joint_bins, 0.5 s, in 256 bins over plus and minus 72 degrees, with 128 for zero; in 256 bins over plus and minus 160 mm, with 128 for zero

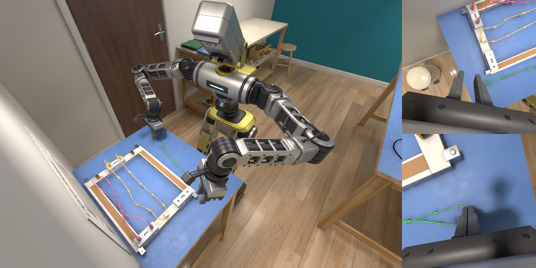R joints 63 68 -81 133 -119 83 77, 345 -245 14, 19 -4 -98, -19 -98 0, 0. L joints 96 51 -82 90 -87 86 3, 526 235 197, 23 -18 -96, -62 -79 0, 22. Torso joints 372. Base. Camera 736 403 741, -55 -44 -71, -62 79 -1

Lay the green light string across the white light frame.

130 129 130 129 131 130 128 1 128 128 128 128 128 128 128 50 128 128 128 128
